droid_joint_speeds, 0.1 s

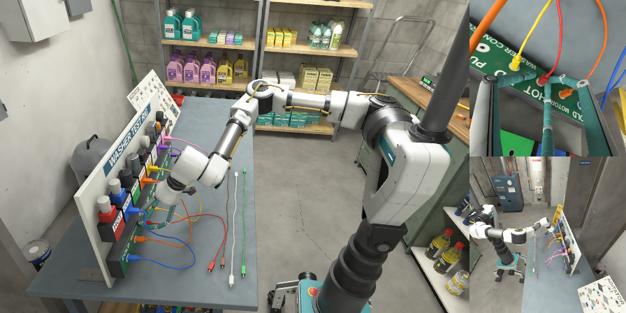R joints 95 13 -110 91 57 -60 -12, 733 92 80, 50 12 -86, -23 97 0, 18, tips 0 -36 197, 7 2 199, -3 2 199. Torso joints 299. Base. Camera 395 642 783, 10 -81 -57, -99 -16 6

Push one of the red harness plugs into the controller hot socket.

[0.01, 0.01, 0.00, 0.02, 0.00, -0.01, 0.01, 0.90, 0.000, 0.000, 0.000, 0.000, 0.000, 0.000, 0.000, 0.000, 0.000, 0.000, 0.000, 0.000, 0.00]
